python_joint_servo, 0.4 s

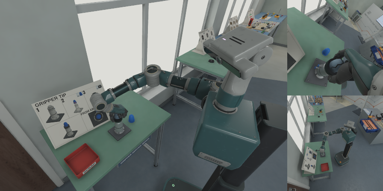R joints 90 8 -105 65 92 -113 173, 560 -48 137, 0 0 -100, -46 -89 0, 55, tips 15 10 124, 24 81 126, 7 81 125, -10 40 66, -21 39 60. Torso joints 716. Base. Camera 148 474 844, 33 -71 -63, -90 -43 1
arm.servo_j([1.563, 0.143, -1.833, 1.127, 1.599, -1.966, 3.016])
arm.gripper.move(0.055)
arm.move_thumb(0.015, 0.010, 0.124)
arm.move_index(0.024, 0.081, 0.126)
arm.move_middle(0.007, 0.081, 0.125)
arm.move_ring(-0.010, 0.040, 0.066)
arm.move_little(-0.021, 0.039, 0.060)
torso.move(0.716)
base.move(0.000, 0.000, 0.000)

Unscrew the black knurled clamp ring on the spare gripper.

arm.servo_j([1.578, 0.145, -1.849, 1.139, 1.609, -1.961, 2.996])
arm.gripper.move(0.036)
arm.move_thumb(0.017, 0.039, 0.120)
arm.move_index(0.023, 0.070, 0.125)
arm.move_middle(0.005, 0.070, 0.123)
arm.move_ring(-0.010, 0.040, 0.063)
arm.move_little(-0.021, 0.039, 0.057)
torso.move(0.714)
